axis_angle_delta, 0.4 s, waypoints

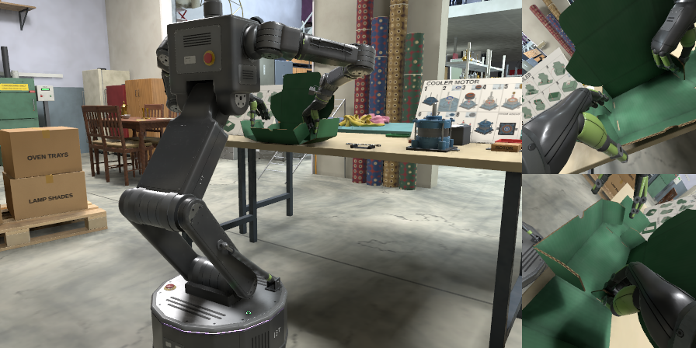R 476 -161 829, 5 -13 -99, 20 97 -12, 0, tips 16 39 124, 22 51 124, 3 51 123, -12 51 120, -24 48 108. L 405 64 877, 20 -13 -97, -98 6 -21, 96, tips 15 12 123, 21 -106 124, 4 -106 126, -13 -107 121, -27 -102 104. Base. Camera -1125 -916 968, 83 53 -18, 54 -84 -1

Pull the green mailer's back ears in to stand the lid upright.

right position: -0.2 -0.3 -1.4; rotation: -0.19 0.96 -0.19 2.1; thumb: 0.4 3.3 -1.7; index: -0.3 -1.5 -0.8; middle: 0.1 -0.7 -0.3; ring: 0.0 -0.1 0.0; little: -0.4 0.0 0.0
left position: 0.2 0.7 -1.1; rotation: 0.82 -0.36 0.44 7.7; thumb: 0.0 0.0 0.0; index: 0.0 0.0 0.1; middle: 0.0 0.0 0.0; ring: 0.0 0.0 0.0; little: -0.1 -0.2 -0.2
base: 0.0 0.0 0.0
